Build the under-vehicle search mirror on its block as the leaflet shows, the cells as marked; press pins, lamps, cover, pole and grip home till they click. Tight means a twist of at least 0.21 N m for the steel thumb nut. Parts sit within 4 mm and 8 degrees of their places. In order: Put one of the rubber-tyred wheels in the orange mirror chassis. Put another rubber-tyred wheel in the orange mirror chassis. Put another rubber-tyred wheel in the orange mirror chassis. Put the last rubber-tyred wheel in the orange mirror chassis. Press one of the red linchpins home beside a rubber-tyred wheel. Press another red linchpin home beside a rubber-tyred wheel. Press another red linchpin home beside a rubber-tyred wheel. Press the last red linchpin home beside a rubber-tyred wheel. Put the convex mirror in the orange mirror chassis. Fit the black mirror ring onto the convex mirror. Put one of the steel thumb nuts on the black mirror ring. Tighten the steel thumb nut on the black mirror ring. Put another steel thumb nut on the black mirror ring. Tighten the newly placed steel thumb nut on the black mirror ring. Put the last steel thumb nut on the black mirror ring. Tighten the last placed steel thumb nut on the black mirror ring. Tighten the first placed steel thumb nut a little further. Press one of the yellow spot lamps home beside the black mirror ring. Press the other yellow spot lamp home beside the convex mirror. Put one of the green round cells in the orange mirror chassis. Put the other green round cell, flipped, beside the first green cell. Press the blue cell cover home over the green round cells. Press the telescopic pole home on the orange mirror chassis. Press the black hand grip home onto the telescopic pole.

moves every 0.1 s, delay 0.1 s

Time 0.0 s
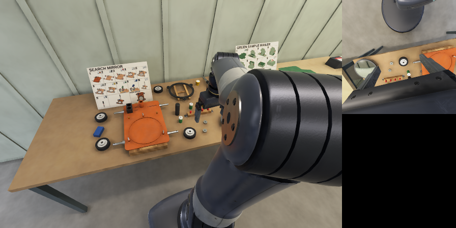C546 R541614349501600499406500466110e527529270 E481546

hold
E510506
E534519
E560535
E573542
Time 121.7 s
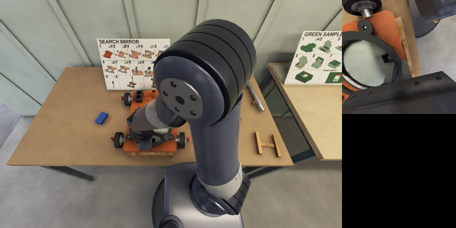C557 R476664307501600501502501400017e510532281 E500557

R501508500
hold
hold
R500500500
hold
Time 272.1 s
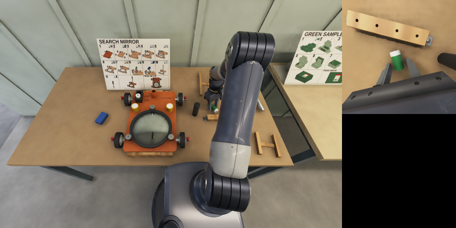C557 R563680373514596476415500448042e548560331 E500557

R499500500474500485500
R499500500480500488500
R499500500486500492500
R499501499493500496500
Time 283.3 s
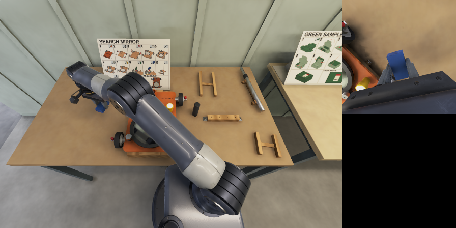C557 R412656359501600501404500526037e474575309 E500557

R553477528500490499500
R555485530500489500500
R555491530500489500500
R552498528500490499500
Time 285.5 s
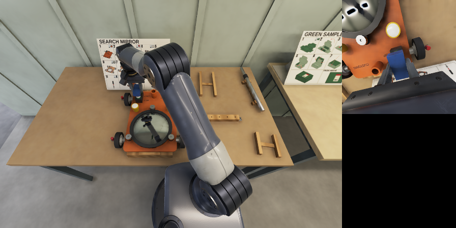C557 R453655382501600500400501498037e498561319 E500557

R501507500
hold
hold
hold
R500506499
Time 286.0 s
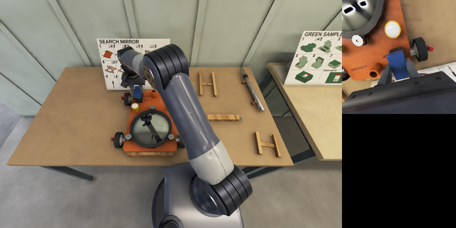C557 R453658382501600500400501498037e497562320 E500557

R500512499
R501513499
R501510500
R500508499500500501500
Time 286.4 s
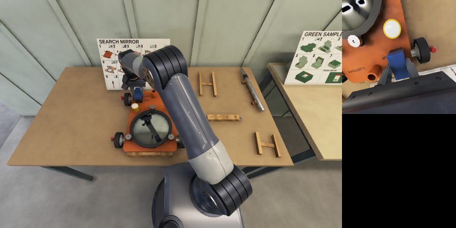C557 R453661382501600500400501498037e496563321 E500557

R500507499
R500503499
R500500499
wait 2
R500500499500500500513
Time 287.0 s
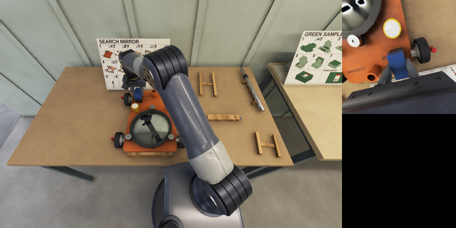C557 R453661382501600500400501498037e497563321 E500557

hold
hold
hold
hold
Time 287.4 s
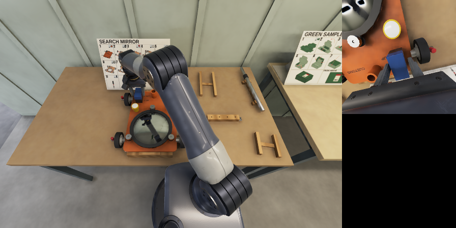C557 R453661382501600500400501498050e497563321 E500557

hold
R501482500
R501466500
R501463500
R501472500
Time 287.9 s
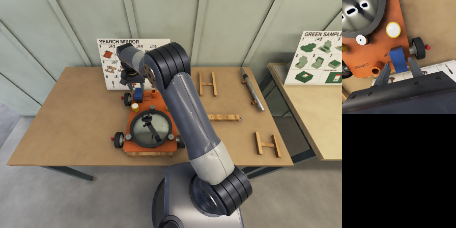C557 R453652382501600500400501498050e498560319 E500557

R501484500
R501495500
hold
hold
R500500499
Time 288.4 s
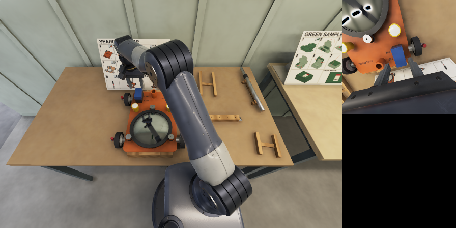C557 R454646382501600500400501498050e499558318 E500557

R500496499e500495499
R500489499e500488499
R501482500e500481500
R501477500e500477499
R501472500e501475499
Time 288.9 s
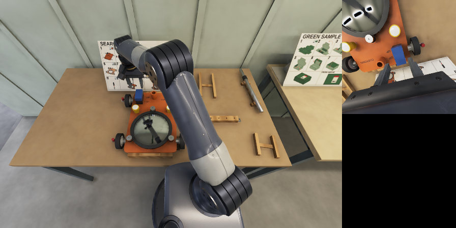C557 R453646382501600500400501498050e499558317 E500557

R500474499e501476499
R500477500e500477499
R501478500e500478499
R501478500e500478499
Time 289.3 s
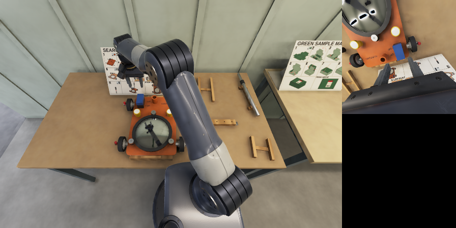C557 R453645382501600500400501498050e499558317 E500557

R501478499e500478499
R500480499e500479499
R500484499e499480500
R501491500e499485501
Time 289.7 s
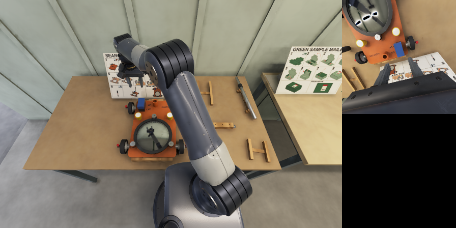C557 R454644382501600500400501498050e499557317 E500557

R501497500e500494500
hold
hold
hold
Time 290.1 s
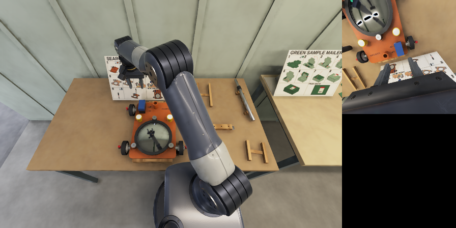C557 R454646382501600500400501498050e499558318 E500557

hold
B503500500
B513500500
B526501501
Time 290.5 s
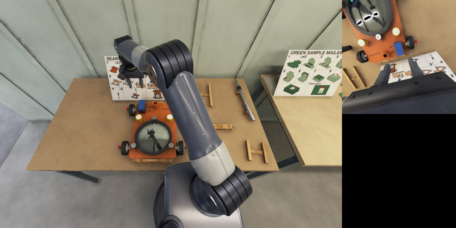C557 R454646383501600500400501498050e499558317 E500557

B539501501
B549501501
B557501501
B560501502
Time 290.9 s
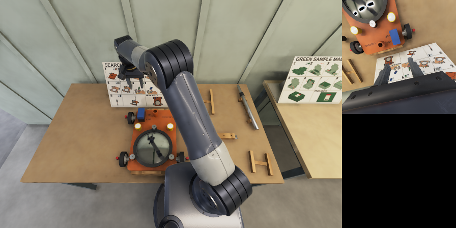C557 R454646382501600500400501498050e499558314 E500557

B561501502
B558501501
B552501501
B542501501
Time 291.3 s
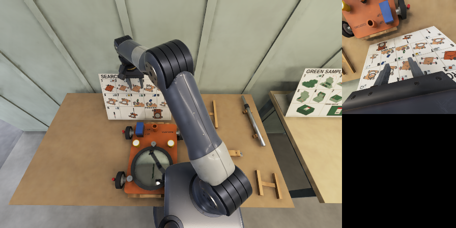C557 R454646382501600500400501498050e499558314 E500557

B531501501
B518500500
hold
hold
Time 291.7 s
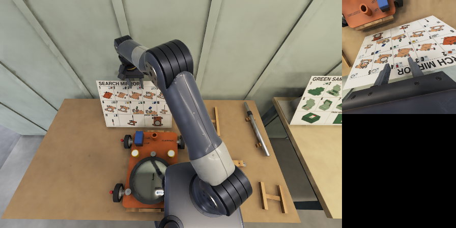C557 R454646382501600500400501498050e499558317 E500557

hold
hold
R517498497500507497500
R536496494500516494500
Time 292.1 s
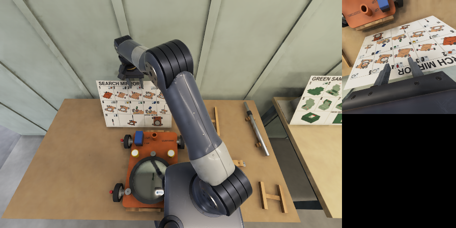C557 R454646382501600500400501499050e499558317 E500557

R551500491501522492500
R560506489500526491500
R564509488500528490500
R564510488500529489500
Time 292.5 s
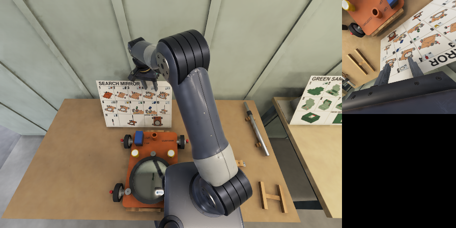C557 R477647379513599498407513534050e507551315 E500557

R563512488500528489500
R563513488500528489500
R564513488501528489500
R563513487501528489500
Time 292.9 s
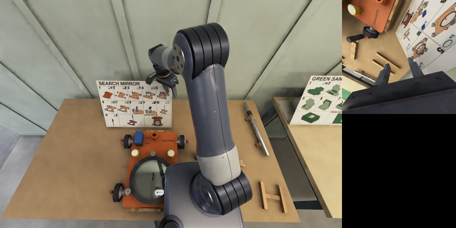C557 R505652373526596490432526569050e515547315 E500557

R562514487500528489500
R562514487500528489500
R561514487500528489500
R561515487500528489500
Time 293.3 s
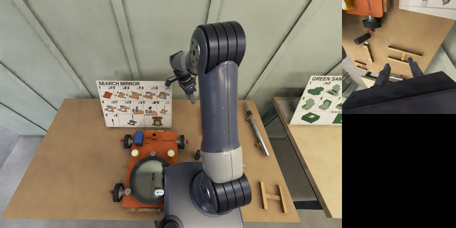C557 R531658368534591478471533590050e525548318 E500557

R561516487500528490500
R561516487500528490500
R560516487500527489500
R558516487501527489500
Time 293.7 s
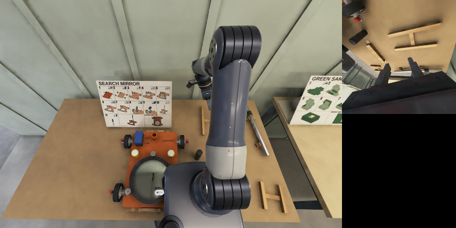C557 R558664363535586463516534593050e537552325 E500557

R558516488501527489500
R559517488500527490500
R559518487500527490500
R557518488501527489500
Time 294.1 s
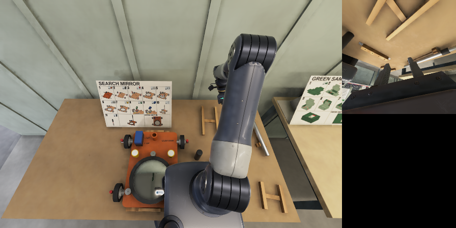C557 R583672357530581449557527577050e552560330 E500557

R557518488500527489500
R557519488500527490500
R556520488501527490500
R555521489501526490500
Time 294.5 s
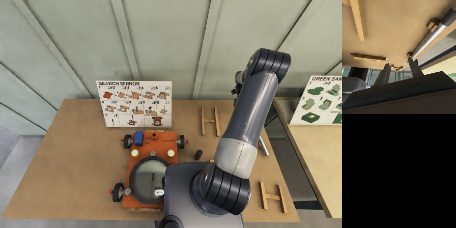C557 R608680352518578440587516547050e570572333 E500557

R550521491500524491500
R543521492500520492500
R532519494500515493500
R520516496500509495500
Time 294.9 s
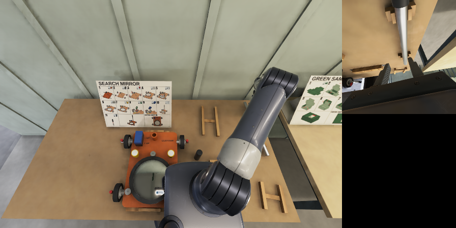C557 R628689349507576435599504514050e587589332 E500557

R509509498500504498500
R503503499
hold
hold
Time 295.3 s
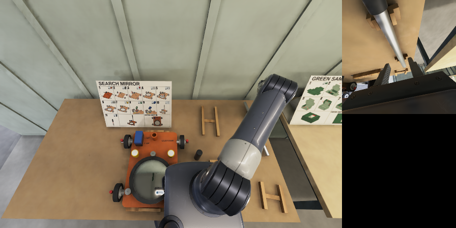C557 R632692348505576435600501508050e591595332 E500557

hold
hold
R499500500
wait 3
R501515500501500499500
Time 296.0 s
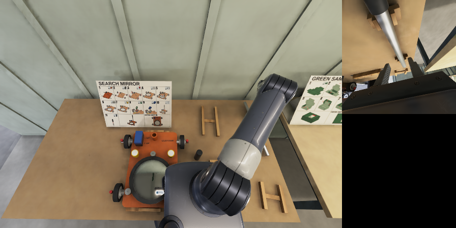C557 R632692348505576435600501509050e591595332 E500557

R502528500
R502532500
R501526500
R500516499
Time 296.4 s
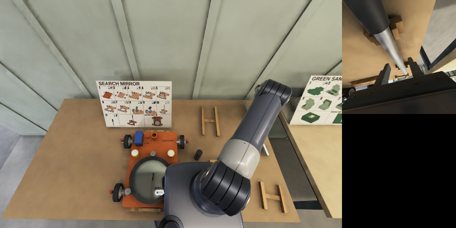C557 R633702348505576435600500508050e592602333 E500557

hold
hold
R500500500500500500460
R500500500500500500460
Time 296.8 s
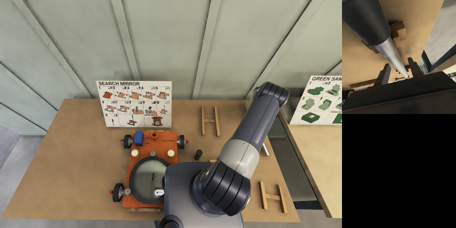C557 R633705348506576436600500509050e592606333 E500557

R499500500500500500462
hold
hold
hold
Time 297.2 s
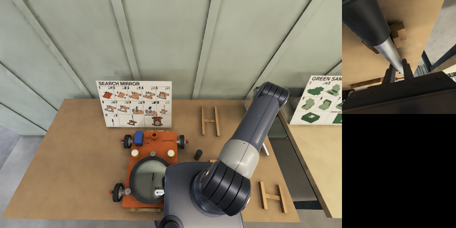C557 R633705348506576435600500508021e592606333 E500557

hold
hold
R499486499500500501500
R495472498500498503500
R478466497501492509500
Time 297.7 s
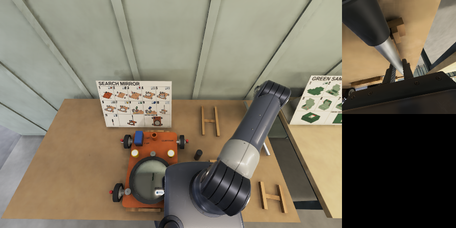C557 R632701348505576435600501509021e592604333 E500557

R459466496502486515500
R448466495502482519500
R443468493502479522500
R442471493502479522500
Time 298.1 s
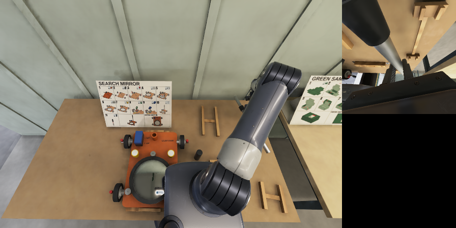C557 R615686346502579438592523532021e584583331 E500557

R441471493501479522500
R440471493501479523500
R440472493502479523500
R440473493502479523500
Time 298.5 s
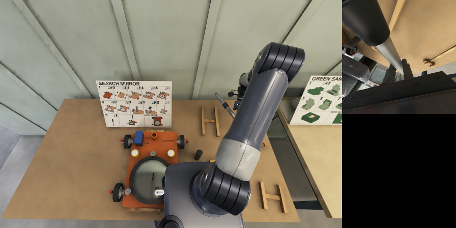C557 R589674343495580440565548558021e571565328 E500557

R439473493502478523500
R439474493501478523500
R439474493501478524500
R440475493502478524500
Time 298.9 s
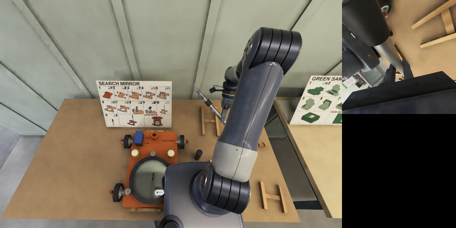C557 R563662339489578439524562575021e558553323 E500557

R439474493502478524500
R439475493502478523500
R439475493501478523500
R439475493501478524500
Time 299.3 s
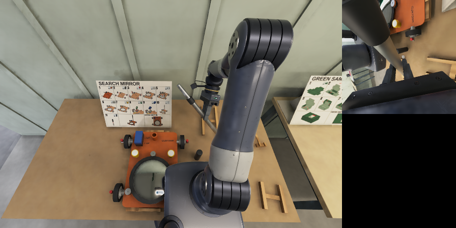C557 R537652336483575437477559577021e545545317 E500557

R439476493502478524500
R439477492502478524500
R439477492502477524500
R439478493502477524500
